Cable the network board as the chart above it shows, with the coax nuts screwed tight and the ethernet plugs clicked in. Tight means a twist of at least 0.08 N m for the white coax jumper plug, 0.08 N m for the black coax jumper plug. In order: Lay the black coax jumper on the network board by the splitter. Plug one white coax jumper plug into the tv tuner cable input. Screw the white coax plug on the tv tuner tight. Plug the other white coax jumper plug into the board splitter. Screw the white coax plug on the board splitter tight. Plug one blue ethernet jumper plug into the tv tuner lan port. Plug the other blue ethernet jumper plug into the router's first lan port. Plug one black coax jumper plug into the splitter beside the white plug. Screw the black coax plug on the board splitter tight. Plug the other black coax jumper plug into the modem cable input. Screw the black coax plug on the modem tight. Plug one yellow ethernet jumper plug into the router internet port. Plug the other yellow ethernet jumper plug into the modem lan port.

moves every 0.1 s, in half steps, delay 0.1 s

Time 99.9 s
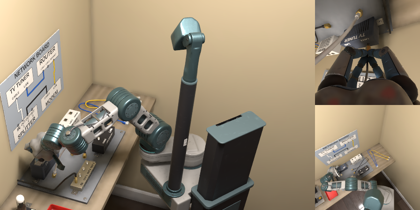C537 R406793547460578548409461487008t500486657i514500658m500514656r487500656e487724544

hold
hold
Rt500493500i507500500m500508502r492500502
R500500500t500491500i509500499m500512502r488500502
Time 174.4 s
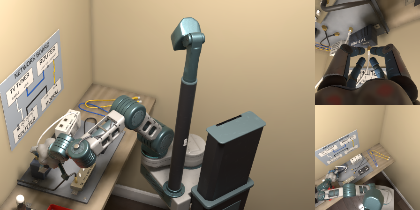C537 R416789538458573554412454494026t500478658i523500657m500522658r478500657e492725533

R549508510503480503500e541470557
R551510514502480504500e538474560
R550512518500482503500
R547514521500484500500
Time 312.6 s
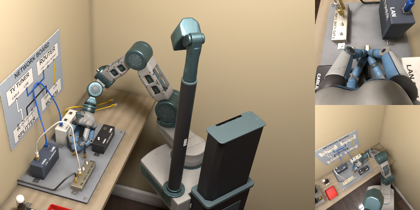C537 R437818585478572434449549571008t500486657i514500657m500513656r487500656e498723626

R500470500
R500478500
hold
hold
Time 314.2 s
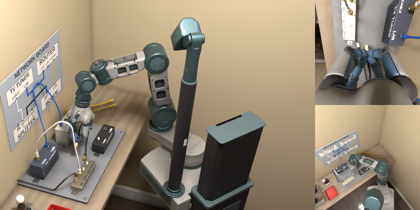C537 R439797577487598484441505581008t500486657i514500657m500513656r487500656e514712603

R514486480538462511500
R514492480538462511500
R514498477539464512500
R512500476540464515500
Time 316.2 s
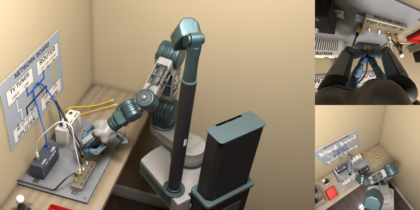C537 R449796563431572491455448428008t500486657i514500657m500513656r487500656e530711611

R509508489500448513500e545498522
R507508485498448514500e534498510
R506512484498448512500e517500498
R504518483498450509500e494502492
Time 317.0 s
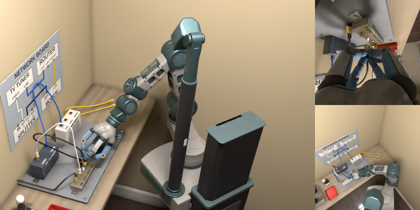C537 R451802555445562445519445419008t500486657i514500657m500513656r487500656e534712614

R494514498498490499500
R497506500500496500500
hold
hold
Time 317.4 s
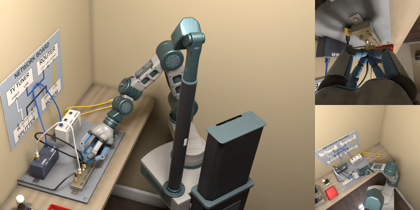C537 R451805554449562440525444421008t500486657i514500657m500513656r487500656e529714614

hold
hold
R500502500495500503500
R499506502491500508500
R500508503491500511500
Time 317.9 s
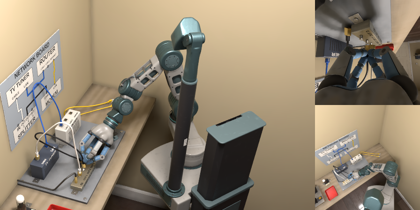C537 R450805555448560439525443422008t500486657i514500657m500513656r487500656e528714614

R500506500491500511500
R500504500
R500502500497500503500
hold
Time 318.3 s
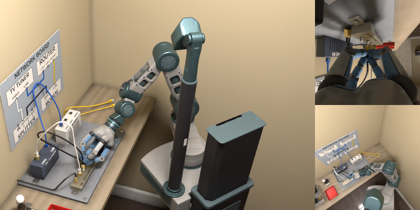C537 R450806555445554436529440425008t500486657i514500657m500513656r487500656e525716614

hold
hold
R500500500497500500500
R503502500
R502504501497500500500
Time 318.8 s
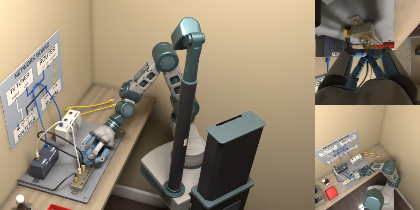C537 R450806554444552435529440426008t500486657i514500657m500513656r487500656e524716614

hold
R500504500
R500504500
R500504500
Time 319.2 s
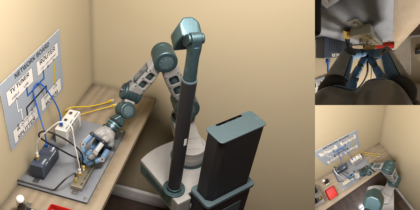C537 R451807555444552435529439426008t500486657i514500657m500513656r487500656e523717615

R500504500
hold
hold
R500500500t500489500i509500500m500511501r489500501
R500498500t500488500m500513502r487500501
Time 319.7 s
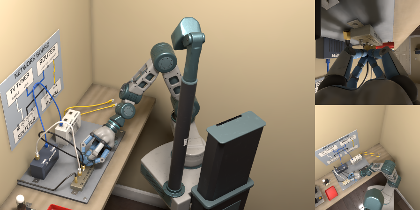C537 R450807555444552435529439426008t500486657i514500657m500513656r487500656e523717615

Rt500491500m500514502r486500502
Rt500498500m500506501r493500501
Rt500501500m500499500r500500501
R500500500501500498500r503500500
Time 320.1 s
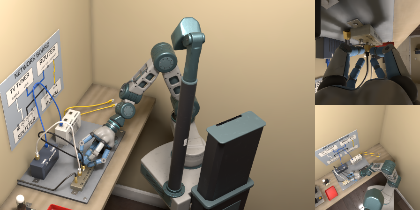C537 R451807555444552435529439426032t500475657i522500657m500526658r474500658e523717615

R498502496511496493500t500501500
R495506493522490487500
R491510492531482482500
R488512493536472478500
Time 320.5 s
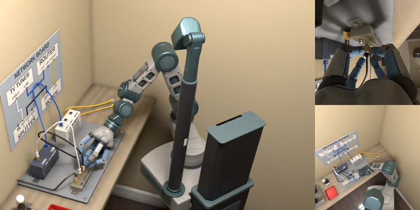C537 R450808554449559437529443423027t500477657i523500657m500523658r477500658e524716614

R487512494535456480500
R487512494528446482500
R493510499516462490500
hold
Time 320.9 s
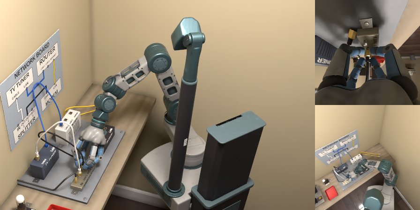C537 R448811553473578443542456420027t500477657i523500657m500523658r477500658e515717611

hold
R500500500500500500500
R498500499
hold
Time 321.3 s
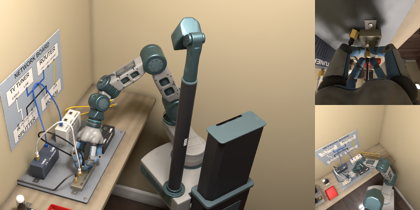C537 R448812553481581444550459424027t500477657i523500657m500523658r477500658e512718611

hold
hold
R500500500501502498500t500505500i495500500m500495500r505500500
R503498500501504498500
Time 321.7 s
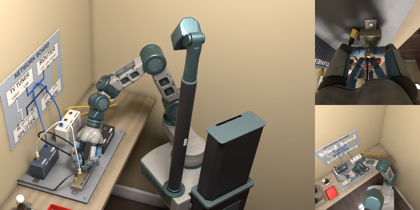C537 R448812553482581444550459424027t500477657i523500657m500523658r477500658e512718611

R503498500500506500500t500505500i495500500m500495500r506500500
R502500501500510500500t500505500i495500500m500495500r506500500
R503500500500520500500t500501499i498500499m500499499r502500499
R503500497500536500500t500506497i490500495m500491496r510500495
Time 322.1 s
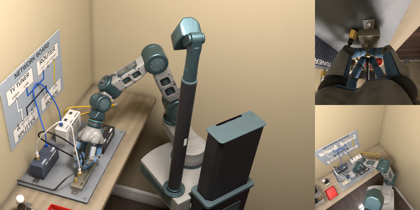C537 R448811553479581445546459421017t500482658i519500658m500518658r482500658e514717610

R507502495500558500500t500511493i481500489m500483490r519500489
R507500495501578498500t500515492i476500486m500478487r524500486
R508500494501588498500i478500487
R506500492500590500500t500513493
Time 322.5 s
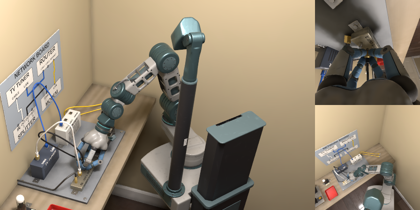C537 R449812552460581458511459410013t500484656i516500657m500515656r484500657e523713608

R505500491500590500500
R505498491500590500500
R503498490502590501500
R501498490500590503500
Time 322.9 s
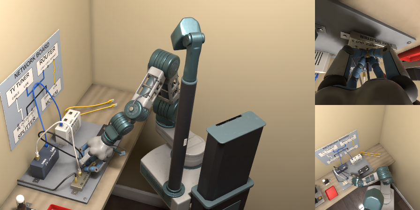C537 R449812552442582496447459426012t500484656i516500656m500515656r484500657e523713597

R499498492499590502500
R499498492498586499500
R501498493498556499500
R501498496500522500500
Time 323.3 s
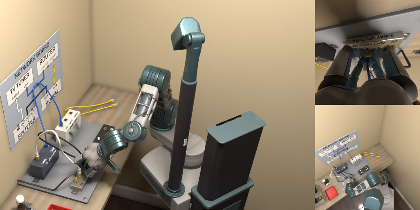C537 R449812551450581530414458469012t500484656i516500656m500515656r484500657e515719577

hold
hold
Rt500514493i478500487m500479487
R501498498500498497500t500511494i481500489m500482489r519500488
